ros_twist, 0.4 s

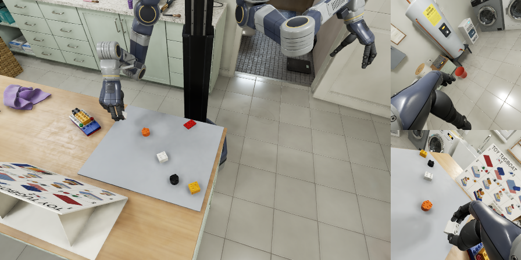R 412 -293 85, 0 1 -100, 100 5 0, 26, tips 15 25 124, 23 66 125, 6 66 125, -10 42 56, -22 41 51. L 242 590 261, 0 0 -100, -62 -78 0, 96, tips 15 12 123, 21 -106 124, 4 -106 125, -13 -107 122, -28 -104 102. Base. Camera 1008 10 702, -65 0 -76, -3 100 2

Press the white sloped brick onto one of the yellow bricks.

right_twist: {linear: {x: 0.001, y: -0.161, z: 0.001}, angular: {x: -0.01, y: 0.02, z: -0.72}}
right_gripper: {position: 0.011}
right_thumb: {thumb_x: 0.000, thumb_y: 0.000, thumb_z: 0.000}
right_index: {index_x: 0.000, index_y: 0.000, index_z: 0.000}
right_middle: {middle_x: 0.000, middle_y: 0.000, middle_z: 0.000}
right_ring: {ring_x: 0.000, ring_y: 0.000, ring_z: 0.000}
right_little: {little_x: 0.000, little_y: 0.000, little_z: 0.000}
left_twist: {linear: {x: 0.000, y: 0.000, z: 0.000}, angular: {x: 0.00, y: 0.00, z: 0.00}}
left_gripper: {position: 0.096}
left_thumb: {thumb_x: 0.000, thumb_y: 0.000, thumb_z: 0.000}
left_index: {index_x: 0.000, index_y: 0.000, index_z: 0.000}
left_middle: {middle_x: 0.000, middle_y: 0.000, middle_z: 0.000}
left_ring: {ring_x: 0.000, ring_y: 0.000, ring_z: 0.000}
left_little: {little_x: 0.000, little_y: 0.000, little_z: 0.000}
cmd_vel: {linear: {x: 0.000, y: 0.000}, angular: {z: 0.000}}
